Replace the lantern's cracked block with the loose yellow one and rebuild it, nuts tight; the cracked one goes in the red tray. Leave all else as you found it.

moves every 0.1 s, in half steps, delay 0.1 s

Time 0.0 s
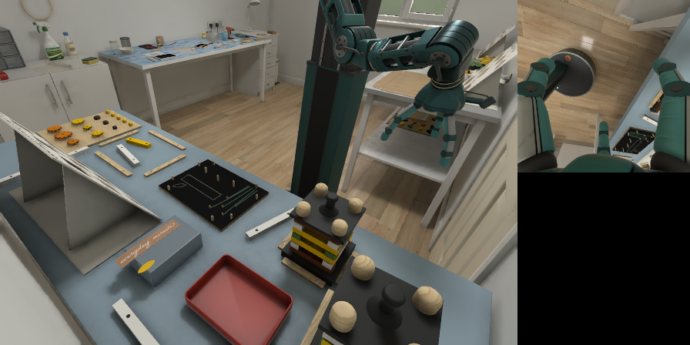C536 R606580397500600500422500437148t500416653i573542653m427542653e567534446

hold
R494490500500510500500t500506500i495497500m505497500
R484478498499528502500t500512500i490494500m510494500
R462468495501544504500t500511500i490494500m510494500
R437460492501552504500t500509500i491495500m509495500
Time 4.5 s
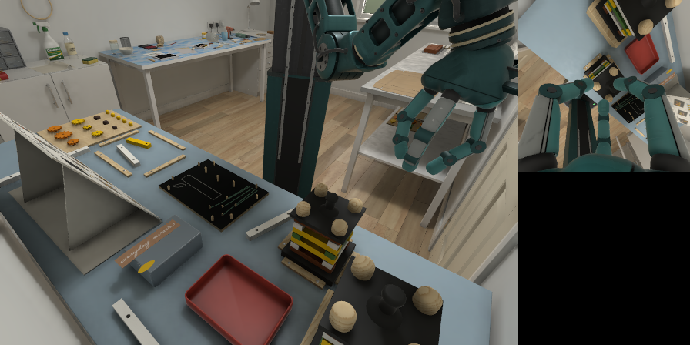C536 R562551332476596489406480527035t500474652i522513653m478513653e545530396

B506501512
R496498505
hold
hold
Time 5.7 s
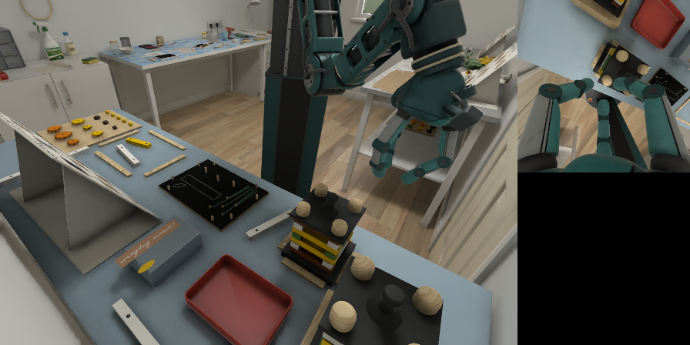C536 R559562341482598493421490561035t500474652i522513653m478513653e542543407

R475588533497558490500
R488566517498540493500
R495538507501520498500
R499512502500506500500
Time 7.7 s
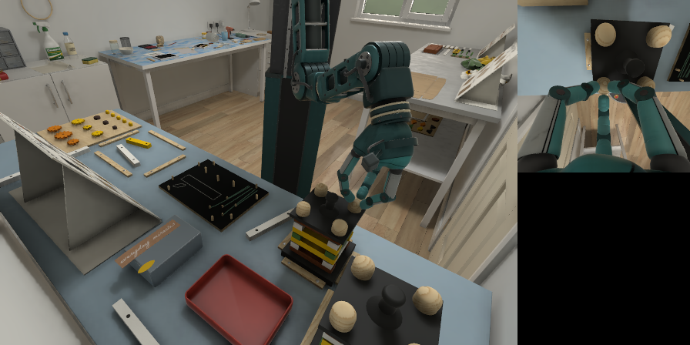C536 R553585349488599499460496592015t500484652i514508653m486508653e537552424

R497512501512414502500
R498510499515394501500t500501500i498499499
R499508497515388501500t500503500i497498498
R498508499515386501500t500504501i496497498m503499499
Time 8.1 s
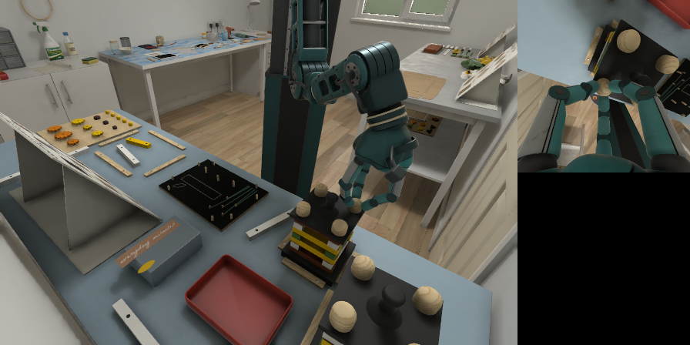C536 R553586349487599499420491559018t500483652i515509653m485509653e535551420

R498504499515394501500t500505500i495497497m504498498
R498496499509434499500t500506499i494496498m506497498
R501488498503484499500
R500488500496542499500t500502497i499500500m502499499
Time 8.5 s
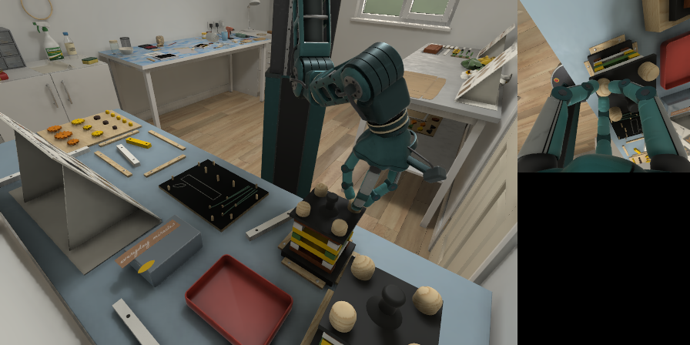C536 R553585349488599498401488493018t500483654i514508652m485509653e535546411

R499494502490586498500t500500496i502501501m502499499
R499500502488606498500t500496496m499500500
R500500500485610499500t500498500i502501501
R502500501485610499500t500499502
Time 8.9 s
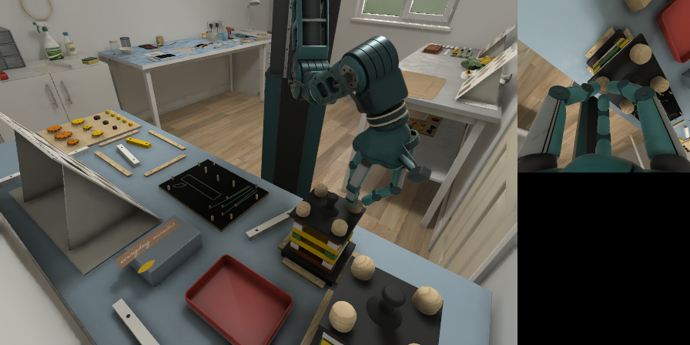C536 R553584349488599499411489544013t500485650i513508652m488507652e535550417

R502502501485602499500
R500510500490564498500
R498518499498516499500
R497514501506458502500m499501501
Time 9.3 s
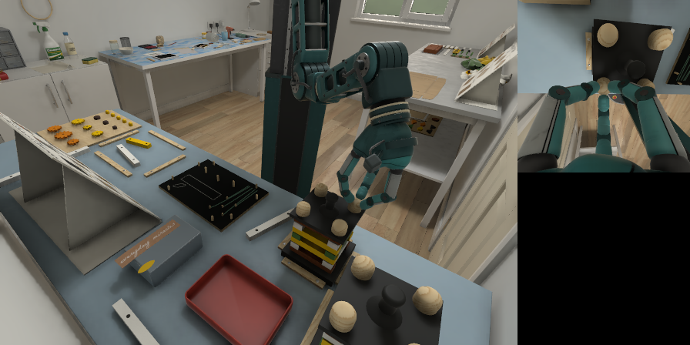C536 R553585349488599498459497591015t500484652i514508653m487508652e537552425

R497510501511412504500t500500501i499499499
R498510499514390503500t500501501i498499499
R499508497516386502500t500502501i497498499m501499501
R498508499516386502500t500503500i496498498m502499500
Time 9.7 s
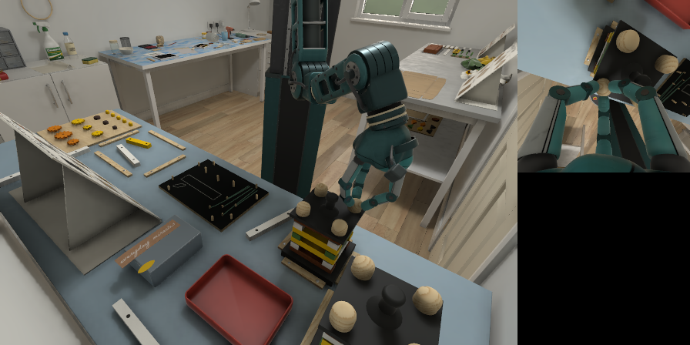C536 R553586349487599498420491559018t500483653i515509653m485509653e535551421

R498506499515394499500t500505499i495497498m504498499
R500496500509432499500t500507497i495497498m506497497
R500488500503482499500
R500490500496540499500t500502498i499500500m502499498
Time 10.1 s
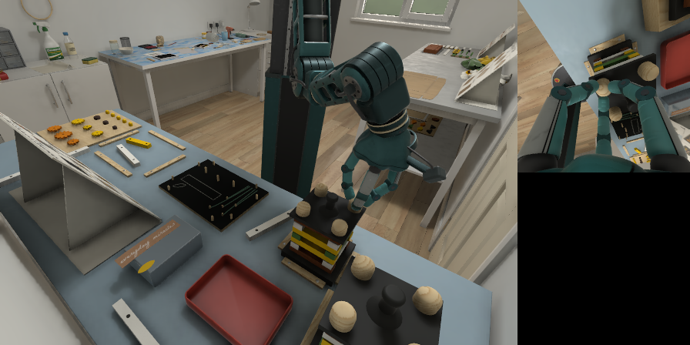C536 R553585349487599498401487494018t500483654i514508652m485509654e535546411

R500496500490586498500t500498499i502501501m501499499
R501498503488606498500t500494500m499501500
R501498503486610497500m499501501
R502500501485610499500t500499501
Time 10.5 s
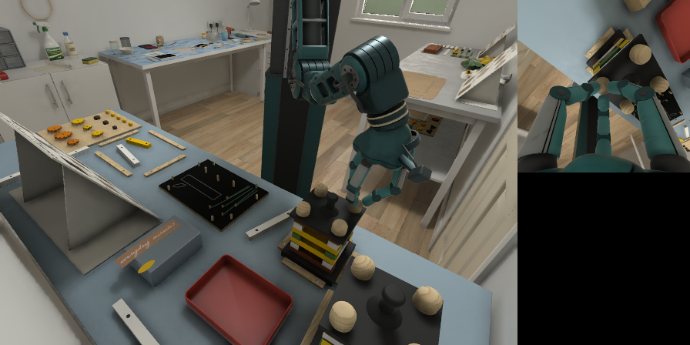C536 R553584349487599499407489535013t500485652i513507652m487507652e535550417

R502502501487602500500t500502501
R500510500492564499500
R498518499496514501500
R497516501504456501500
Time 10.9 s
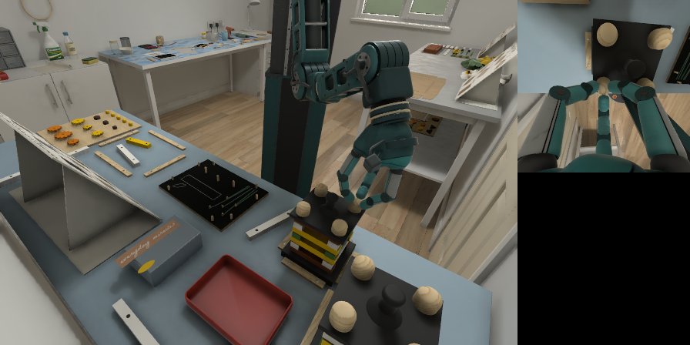C536 R553585349488599499460496591016t500484653i514508653m486508652e537552424

R497510501512412502500i499499500
R498510499516392502500t500501499i498499499
R498510499516388502500i497498499m502499500
R498508499515386501500t500502499i496498498m503498499
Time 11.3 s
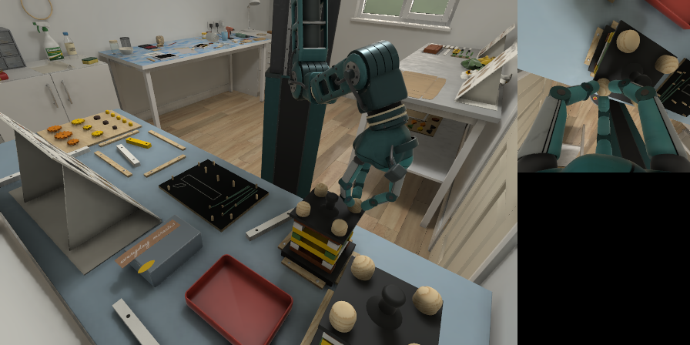C536 R553585349487599498420491559017t500484653i515509653m485509653e535551420

R498506499515394501500i495497498m505497499
R500498500511432500500t500503500m506496498
R500488500504482499500
R501490498496540499500t500501500i499500500m501499499
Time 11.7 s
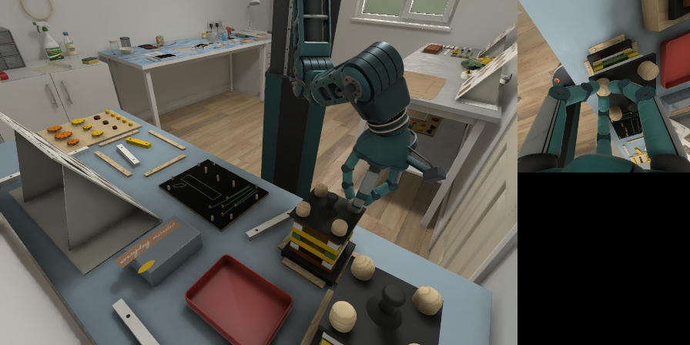C536 R553585349487599498401487494016t500484652i514508652m485508653e535546411

R500496500490584498500m500500499
R501498503486604497500t500498500m497501499
R501500503486610497500
R502500501485610499500m499501500
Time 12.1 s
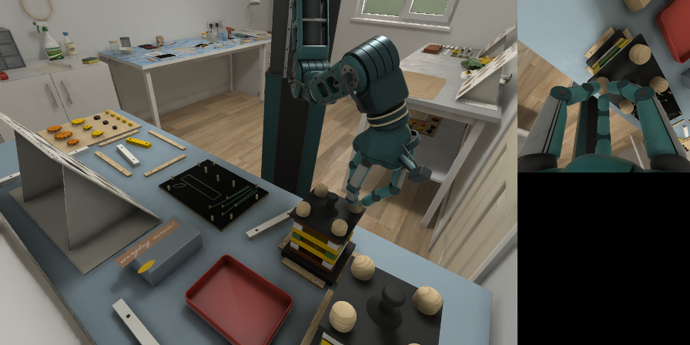C536 R553584349488599499411489544014t500485652i513507652m487508652e535549417

R503500499485602499500m500500501
R503500499490564498500
R502500501496522501500
hold
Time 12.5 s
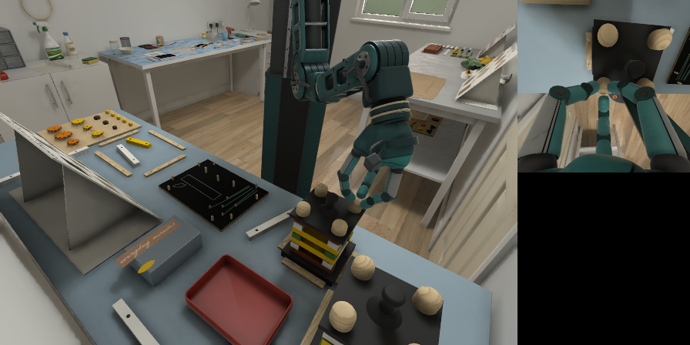C536 R553584348488599498459497591015t500484652i513508652m486508652e537552424

hold
R497510501
R497520501502492501500
R497516501508454501500
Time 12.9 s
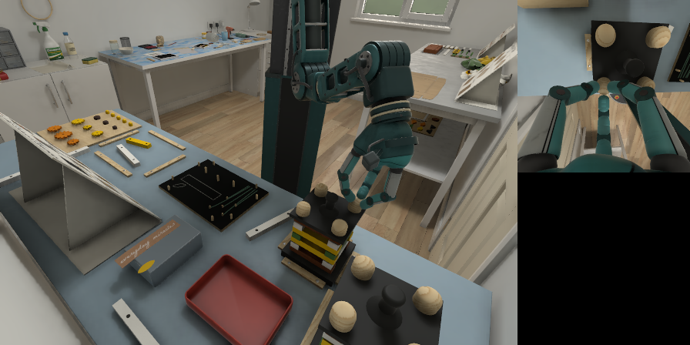C536 R553584349488599498460497592015t500484652i513508652m486508652e537552425

R497510501513414500500t500501500
R498508499515394501500t500502500m502499500
R498508499515388501500t500504500
R498508499515386501500t500504500i498499499m504498500
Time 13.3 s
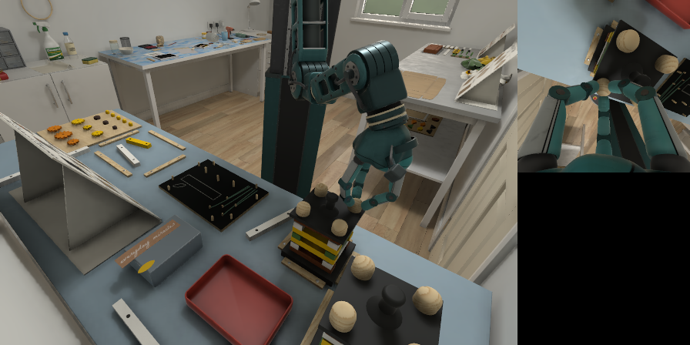C536 R553585349487599498420491559017t500483652i515508653m485509653e535551420

R498506499515394501500t500504500i497498499m505497499
R498498499511434500500i496498498m507496498
R498490499504482499500
R498492499496540499500t500499499i499499500m502499498
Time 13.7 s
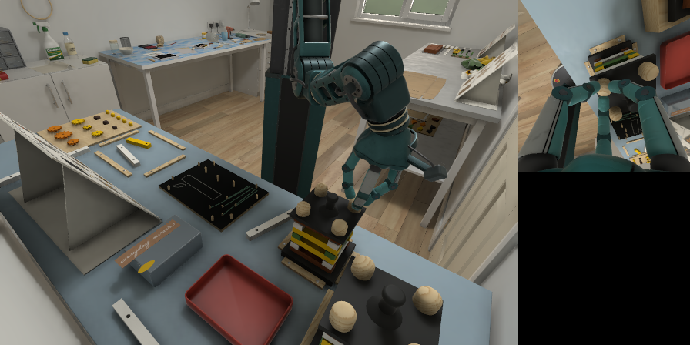C536 R553585349488599498401488493016t500485653i514508653m485509654e535546411

R500496500490586498500t500497498m500500497
R501498503487608500500t500495498
R501500503487612500500t500498499m498501499
R502500501485610499500t500500501m499501501
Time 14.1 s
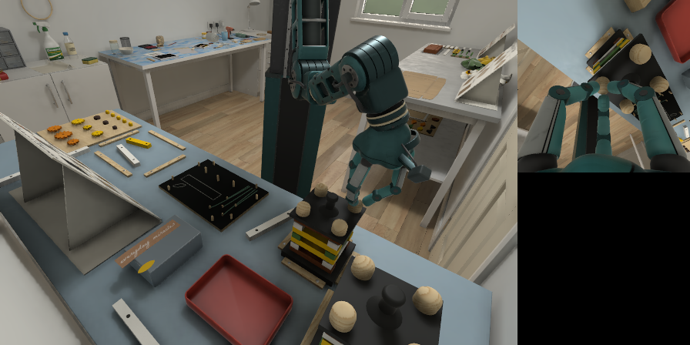C536 R553584349488599499411489544015t500483652i513508653m487507651e535550417

R501502498485602499500t500502501
R501510498490564498500m500500502
R498518499496514501500
R497514501506456502500
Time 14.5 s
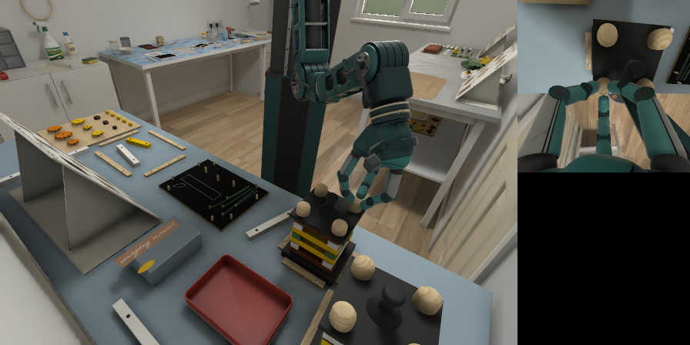C536 R553584349488599499457496590016t500483652i513508653m486508652e537552424

R497510501512412502500i500500499
R498510499515392501500m503498500
R498508499515386501500t500502501i499499499m504498499
R498508499515386501500t500502501i498499499m505497498
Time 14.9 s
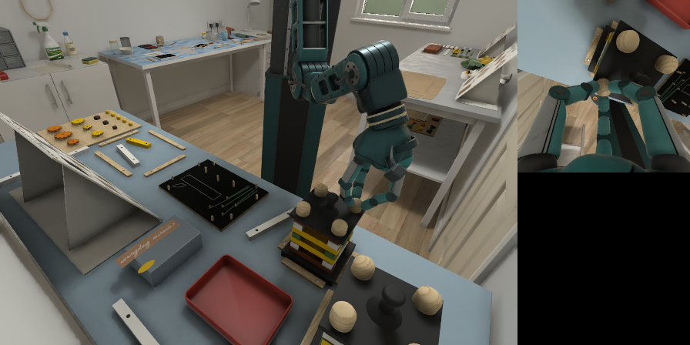C536 R553585349487599498426492567017t500483652i515508653m485509653e535551420

R498506499515394501500t500503501i496498499m507496497
R500498500511432500500m508495496
R500488500504482499500
R500490500496540499500
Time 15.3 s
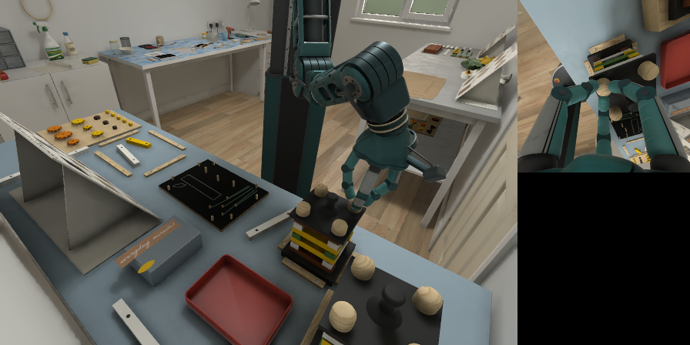C536 R553585349488599498401487494017t500483655i515509653m486508653e535546411

R500494500490586498500t500501496i499500500m498501500
R502498501486606497500t500499495i502501501m494503502
R502500501485610499500t500498495
R502502501485610499500t500499500m498501501
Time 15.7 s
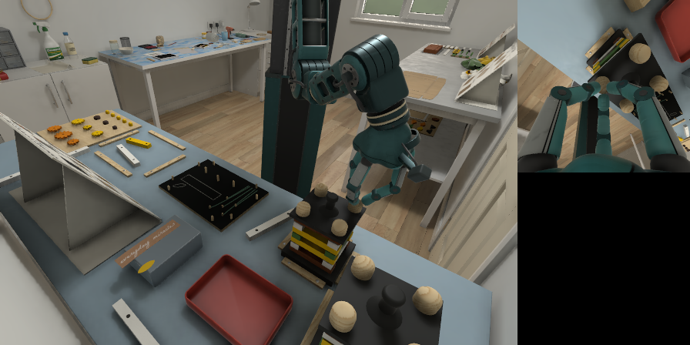C536 R553584349488599499411490544012t500485651i512507652m487507652e535550417

R500502500485602499500t500499503
R500510500490564498500t500500503
R500518500498514499500m501499500
R497514501506458502500
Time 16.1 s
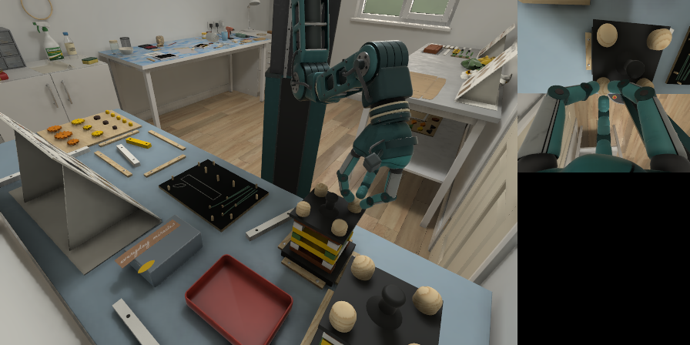C536 R553584349488599498459497591016t500484652i514508653m485509653e537552424

R497508501512412502500m502499499
R498508499514392503500t500502501i498499499m504498499
R498508499515386501500i497498498m505497498
R498508499516386502500t500503501i496497498m507496497
